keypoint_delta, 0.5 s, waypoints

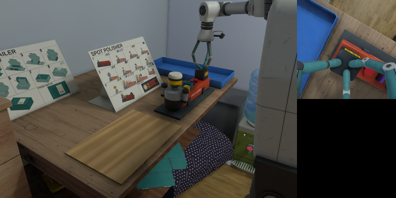R 290 414 1243, 0 100 2, -59 1 -81, 16, tips 0 -19 197, 11 6 196, -11 6 196. Base. Camera 1297, 0 44 90, 100 0 0

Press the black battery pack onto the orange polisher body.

R500504501503501500497500490t500499502i506503502m494503502 B500500500
